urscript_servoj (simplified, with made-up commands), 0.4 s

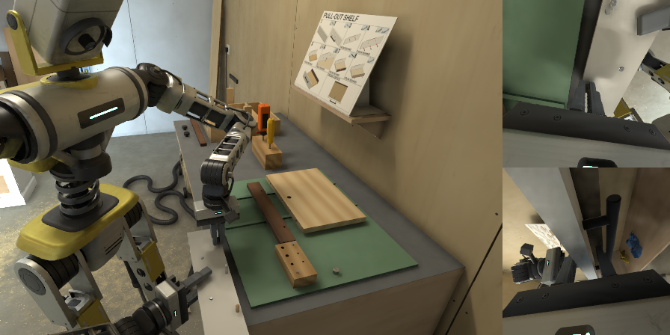R joints 41 39 -110 91 56 42 76, 327 4 830, 37 93 0, 0 0 -100, 36. L joints 52 41 -84 123 55 -90 31, 300 119 852, 0 0 -100, -77 -63 0, 6. Torso joints 466. Base. Camera 615 -460 1431, -32 82 -48, 93 37 2
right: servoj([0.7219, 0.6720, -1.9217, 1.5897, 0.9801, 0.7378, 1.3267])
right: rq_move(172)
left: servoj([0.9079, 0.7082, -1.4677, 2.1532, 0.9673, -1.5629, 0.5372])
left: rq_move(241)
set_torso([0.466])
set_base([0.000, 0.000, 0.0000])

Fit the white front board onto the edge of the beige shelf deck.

right: servoj([0.7208, 0.6684, -1.9190, 1.5872, 0.9824, 0.7343, 1.3257])
right: rq_move(255)
left: servoj([0.9075, 0.7082, -1.4682, 2.1518, 0.9680, -1.5625, 0.5362])
left: rq_move(255)
